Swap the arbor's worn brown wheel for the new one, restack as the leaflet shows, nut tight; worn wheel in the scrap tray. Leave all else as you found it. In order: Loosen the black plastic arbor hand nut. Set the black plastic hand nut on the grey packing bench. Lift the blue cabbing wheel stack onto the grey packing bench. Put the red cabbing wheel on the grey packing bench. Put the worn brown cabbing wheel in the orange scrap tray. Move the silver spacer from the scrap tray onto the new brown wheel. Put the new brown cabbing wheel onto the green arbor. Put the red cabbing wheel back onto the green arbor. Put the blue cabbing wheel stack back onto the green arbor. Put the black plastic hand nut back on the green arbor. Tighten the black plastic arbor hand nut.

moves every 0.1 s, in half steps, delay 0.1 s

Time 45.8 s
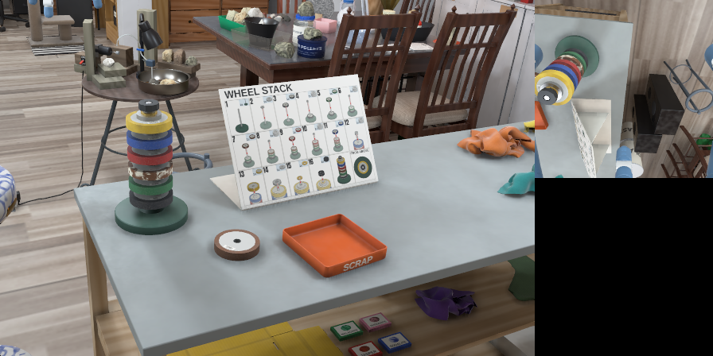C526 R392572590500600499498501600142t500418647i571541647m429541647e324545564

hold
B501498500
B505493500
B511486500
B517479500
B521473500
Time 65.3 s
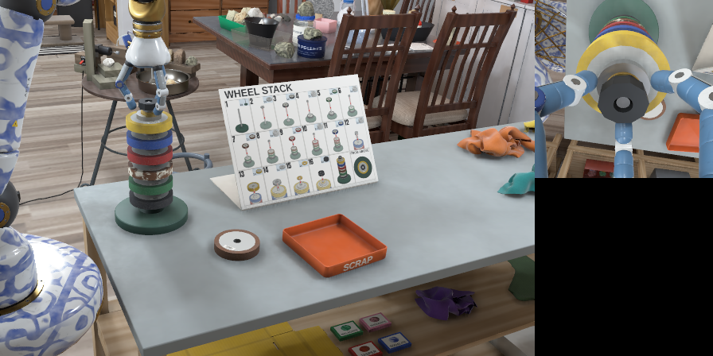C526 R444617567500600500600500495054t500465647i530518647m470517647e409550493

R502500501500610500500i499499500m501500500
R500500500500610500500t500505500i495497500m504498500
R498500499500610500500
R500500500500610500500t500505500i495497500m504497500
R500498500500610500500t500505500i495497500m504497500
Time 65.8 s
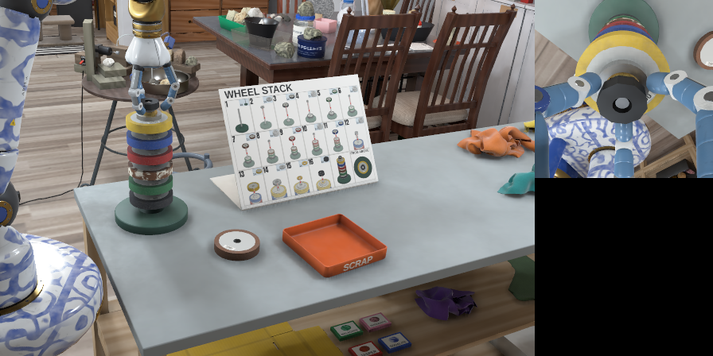C526 R444618567500600500537500407043t500470647i525515647m474515647e407550494

R500498500499610502500t500501500m504497500
R500500500499610502500t500501499i498498499m502499499
R500500500500582500500t500509496i488493494m511494495
R500500500500536500500t500517493i480488489m519487490
R500500500500480500500t500520492i476487487m523483487
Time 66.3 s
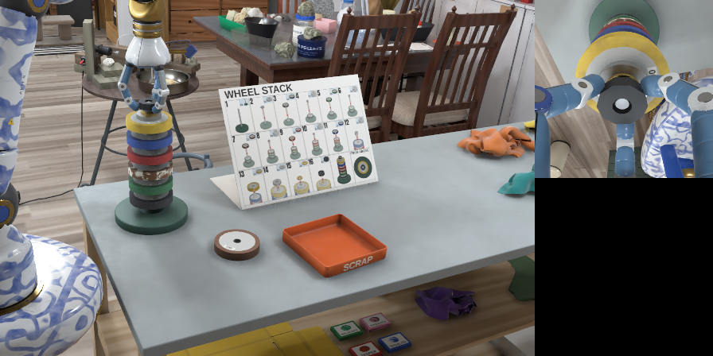C526 R444618567500600500470500405036t500473646i521512646m477515646e406550495

R500498500501426498500t500521491i475486485m524482485
R500498500501396498500i477485486
R500498500500390500500t500520491i478485487m525484486
R498498499500390500500i479485488m524485487
R498498499500390500500
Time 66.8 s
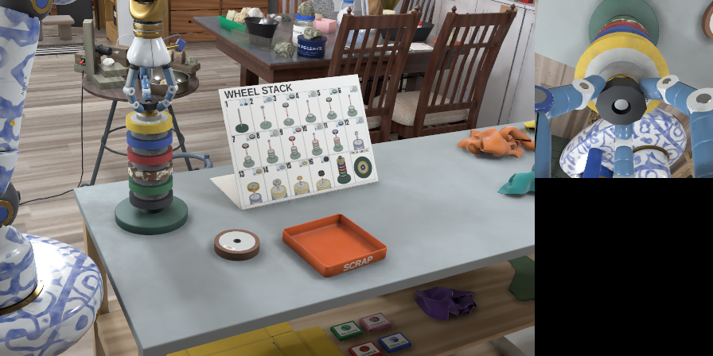C526 R444618567500600500563500422035t500473646i520513646m477514646e408550494

R498498499501390498500t500519492i480486488m523485487
R499498497501390498500
R499498497500390500500
R499498497500388500500m521485488
R499498497500388500500
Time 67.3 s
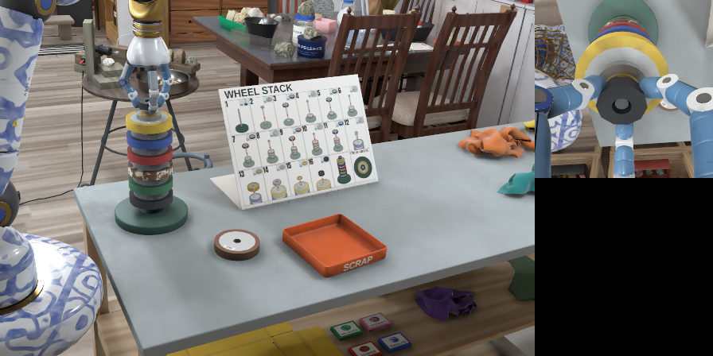C526 R444618567500600500600500505035t500473646i520512646m477514645e409550493

R500498496500390500500
R500498496500390500500
R501498494500390500500
R503498495500390500500
R503498495500390500500
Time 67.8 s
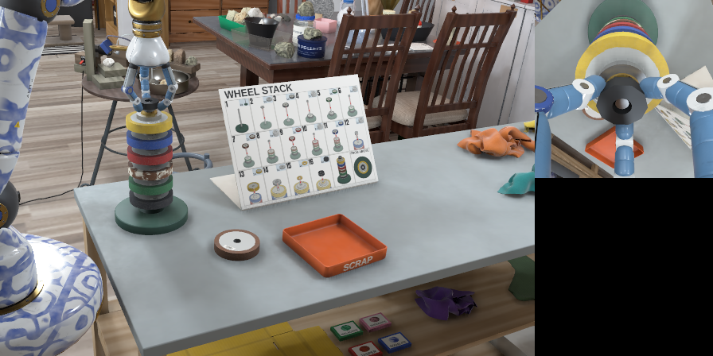C526 R444618567500600500546500589035t500473646i520513646m477514646e411551493

R503498495503390499500
R503498495503390499500
R505498496500390500500t500518492i480485488m520484488
R504498497500390500500
R504498497501390498500
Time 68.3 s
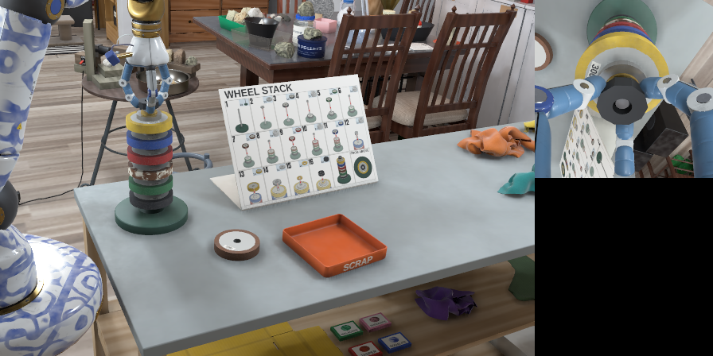C526 R444617567499600500446500584035t500474646i520513646m477514646e414551491

R505498498501390498500
R505498498500390500500
R505498498500390500500
R504498500502390501500
R504498500502390501500
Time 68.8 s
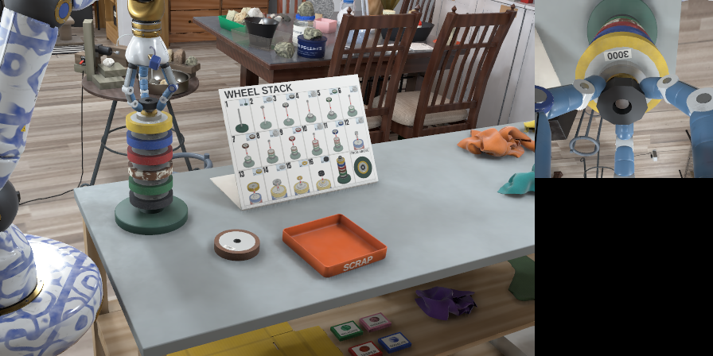C526 R444617567499600500400499496035t500474645i520513646m477514646e417552490

R504498500501390498500m521483488
R502498501501390498500t500517493i481486489m521485489
R502498501502418501500t500508497i491492495m510492495
R502498501502464501500t500501500i500500501m500501500
Rt500499500i501500500m499500500
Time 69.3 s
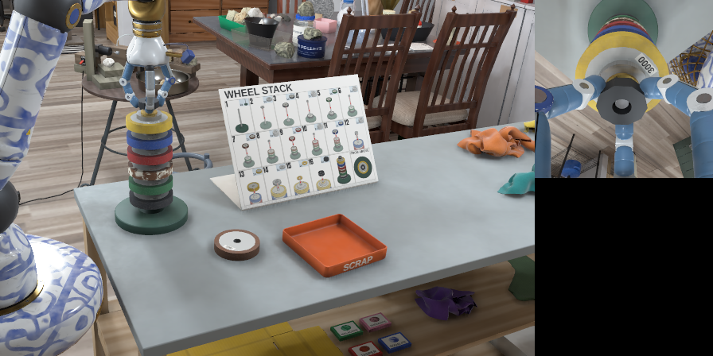C526 R444617567500600500432500427037t500473646i520513646m476514646e420552489

Rt500498500i501500500m499501500
Ri502500499m499500499
Rt500497500i503501500m498501500
Rt500495500i508503500m495502500
R500500500500522500500
R500500500500564500500t500491500i510505500m491504500
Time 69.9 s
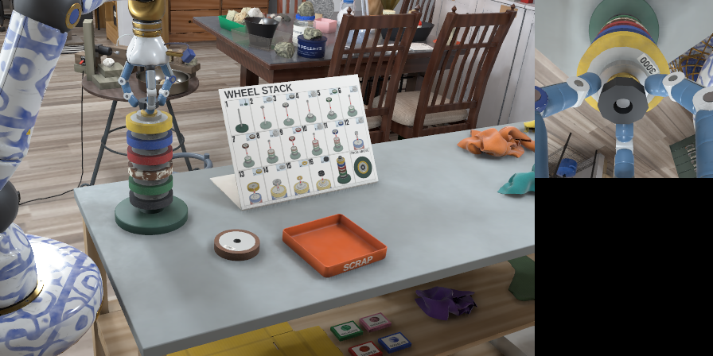C526 R444617567500600500427500431050t500467646i528517646m471517646e420552489

R500500500497596501500t500492500i508504500
R500500500499608502500m494503500
R503498499500610500500t500502500i497498500m503499500
R501498498500610500500t500512498i485491496m514492497
R500500500498610499500t500503501i497498501m503498501
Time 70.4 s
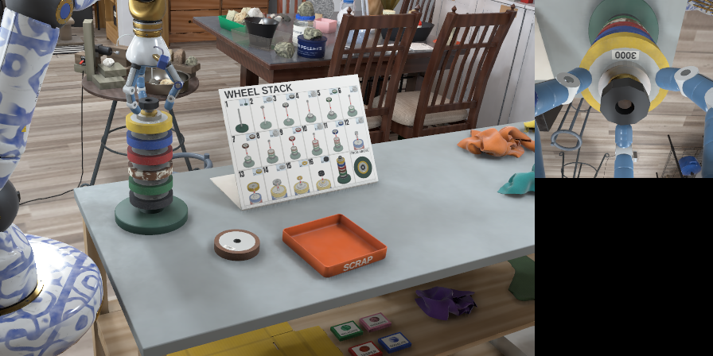C526 R444617567500600500403500522055t500464646i530517646m469518646e416551490

R500500500497610501500t500503500i495497499m505497499
R500498500499610502500t500498502i505503502m497502502
R500498500500610500500i503502501m498501501
R500500500500610500500t500499500
R500500500500610500500
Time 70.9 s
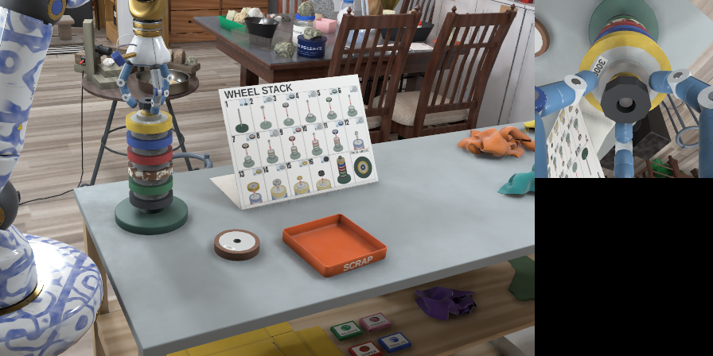C526 R444617567500600500470500595053t500465647i530517647m470517647e413551492

R500500500500610500500
R500500500499610502500
R500500500499610502500
R501500498500610500500
R499498497500610500500
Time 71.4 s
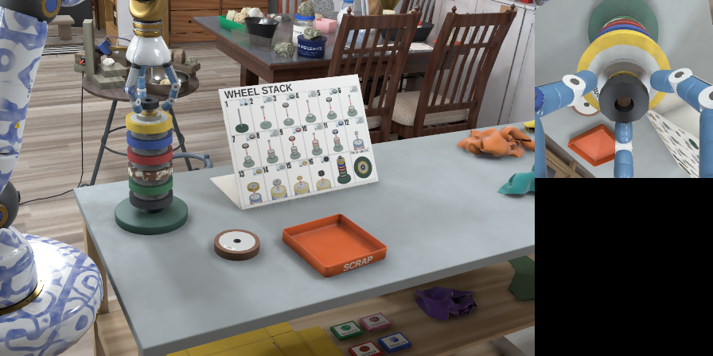C526 R444617567500600500568500574054t500465646i530518647m470517647e410550493

R498498499499610502500
R500500500499610502500
R502500501498610499500
R500498500498610499500
R500500500500610500500
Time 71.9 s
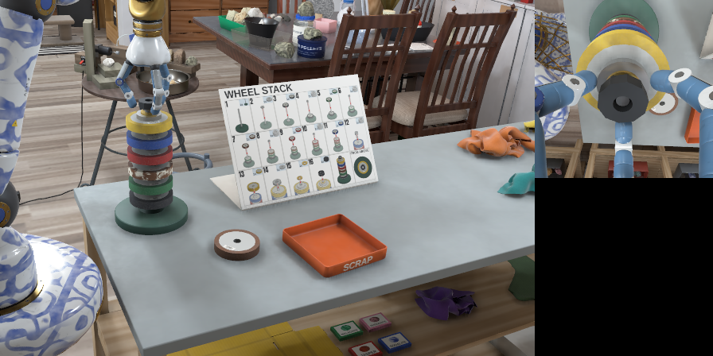C526 R444617567500600500595500469054t500465646i530518647m470517647e409550494

R500500500500610500500t500504500i495497500m505498500
R498500499500610500500t500510500
R500500500500610500500i495497500m505497500
R501498498500610500500t500504500i495497500m504497500
R501500498500610500500i497498499m502498499
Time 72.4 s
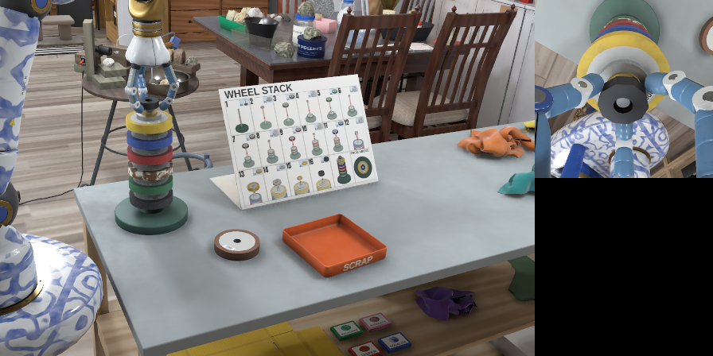C526 R444617567500600500531500405041t500472647i525514647m475514647e407550494

R501500498499610502500t500508497i489494496m510494496
R500500500499590502500t500515494i482490491m518489491
R502500501498546499500t500518492i480489489m521486489
R500498500500492500500t500515494i484490492m518487491
R500498500500436500500t500511496i489492495m513490494
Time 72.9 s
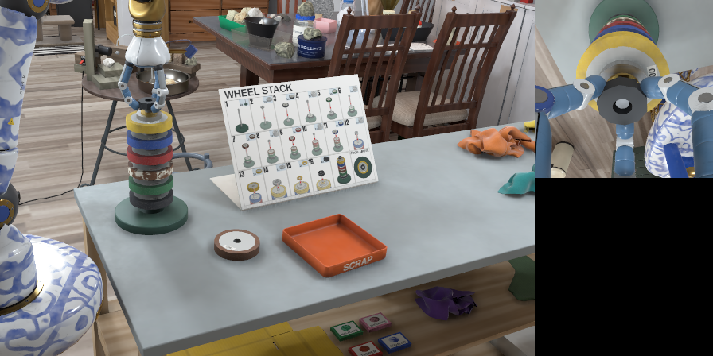C526 R444617567500600500482500402036t500474646i520513645m477514646e406550495

R500498500501402498500
R500498500501390498500t500514495i487490493m517489492
R500498500500390500500t500516494i484488492m519488491
R500498500500390500500t500517493i482487490m521487489
R501498498502390501500i483487490m520487489
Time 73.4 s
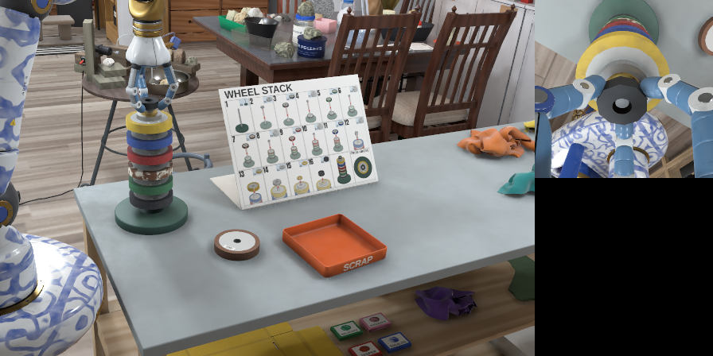C526 R444617567500600500567500426035t500473646i521513645m477514646e408550494

R499498497502388501500i484488491m519487490
R498498499501388498500
R499498497501390498500
R499498497500390500500
R499498497500390500500
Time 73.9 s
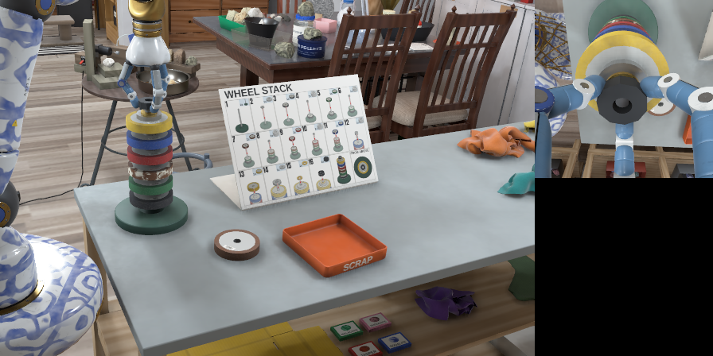C526 R444617567500600500598500521035t500473646i521513645m478514646e409550493

R499498497500390500500
R500498496500390500500
R502496496500390500500
R502498496500388500500t500516493i483487491m517486491
R502498496503388499500
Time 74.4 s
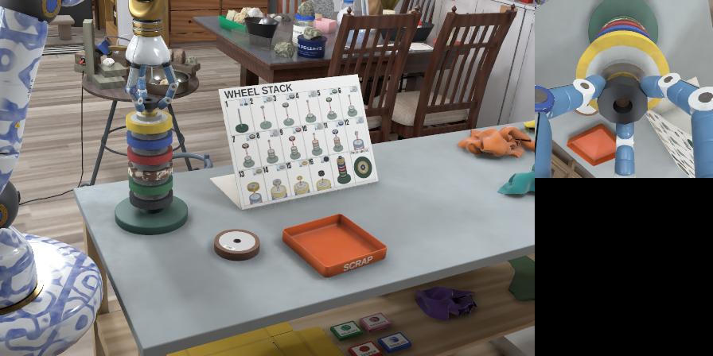C526 R444617567500600500530500595035t500474646i521513645m478514646e412551493

R502498496502390501500
R502498496500390500500
R504498497500390500500
R504498497501390498500
R504498497501390498500i483487490m517485490
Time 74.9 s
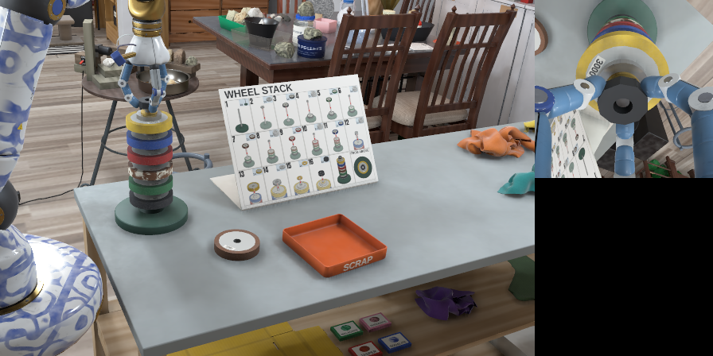C526 R444617567500600500433500574036t500474646i521513646m478514646e414551491

R504498497500390500500
R504498497500390500500
R504498497502390501500
R503498499502390501500t500517493i483486490m519485490
R504498500501390498500
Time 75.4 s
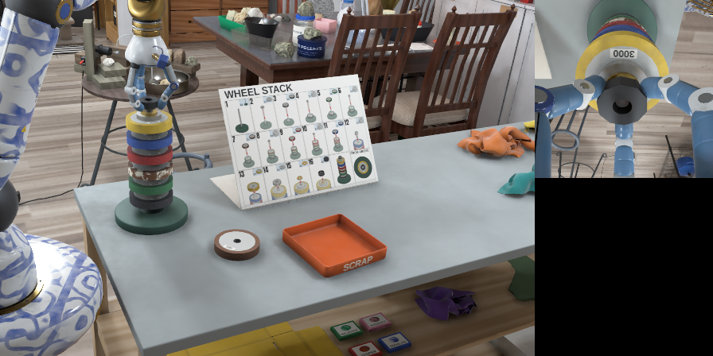C526 R444617567499600500402499480035t500474646i521513645m477513646e417552490

R503496499501390498500
R503498499500410500500t500510496i490491495m511491495
R502498501500456500500t500501500i499499500m501499500
Rt500499500i501500500m499500500
Rt500499500i502501500m499501500
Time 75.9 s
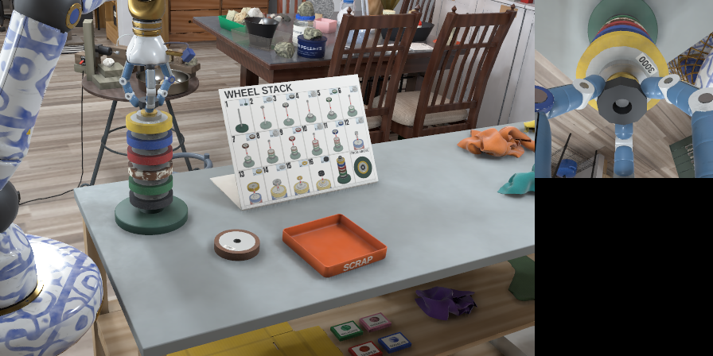C526 R444617567500600500432500427039t500472646i522514646m475515647e420552489

R502498501500500500500t500498499m499501499
Rt500498500i502501500m498501500
R500500500t500495500i506503500m495502500
R500500500500510500500t500497500i505502500m496501500
R501500498500550500500t500492500i509504500m493504500
R501500498500590500500t500490500i509504500m492504500
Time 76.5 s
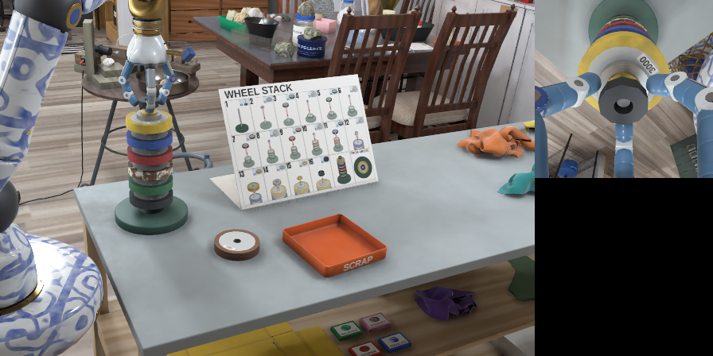C526 R444617567500600500426500433049t500468646i527517646m471517646e419552490

R498500499500606500500t500492501i508503501
R498500499500610500500t500500501i500499500m501499500
R500498500499610502500t500510499i489493498m512494498
R500498500499610502500t500502500i498499500m502499500
R500500500500610500500t500503500i497499500m503498500
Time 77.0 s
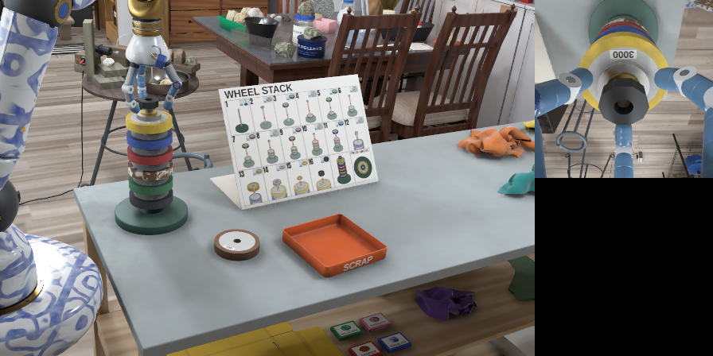C526 R444617567500600500404500526052t500465646i529517646m471517646e415551491

R500500500500610500500t500499500i502501501m498501501
R500498500500610500500t500501500
R500500500499610502500
R500500500499610502500
R500500500497610501500
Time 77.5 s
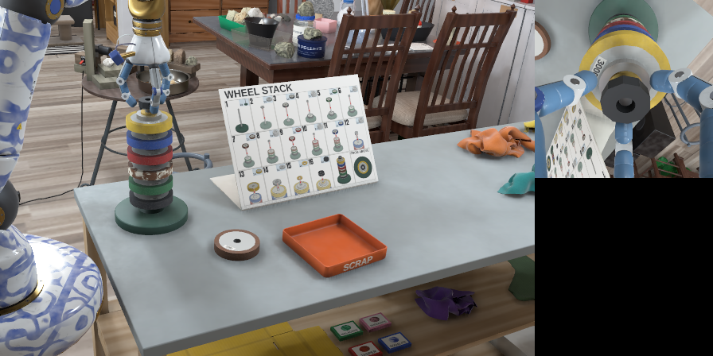C526 R444617567500600500484500599054t500465646i530517646m470517646e412551492

R500500500500610500500
R500500500500610500500
R500498500499610502500
R500498500499610502500
R500500500500610500500
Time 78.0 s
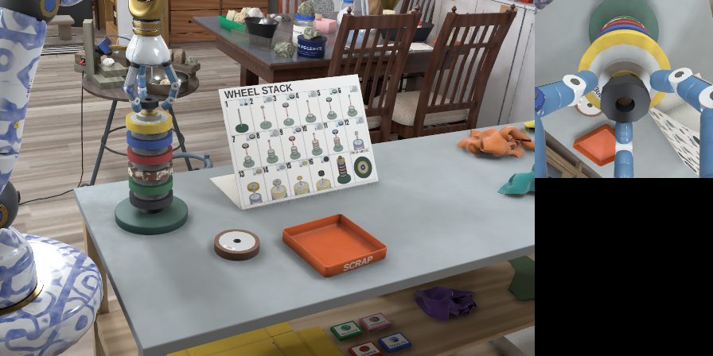C526 R444617567500600500571500571054t500465646i530517646m470517646e410550493

R500500500500610500500
R501500498500610500500
R501498498498610499500
R498498499498610499500
R499500502500610500500t500503500i497499500m503498500
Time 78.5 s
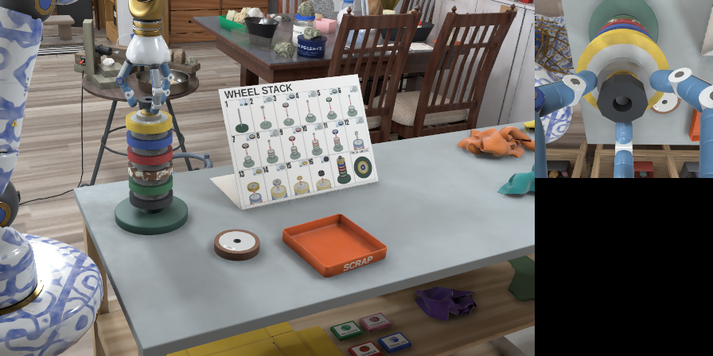C526 R444616567500600500597500475054t500465646i530517646m470517646e408550494

R500500500500610500500t500508500i493496500m508496500
R501500498499610502500t500503499i496498499m504498499
R500500500500610500500t500512496i485491494m515491494
R500500500500610500500t500499500i497499500m503498500
R500498500500610500500t500497501i502501501m498501501
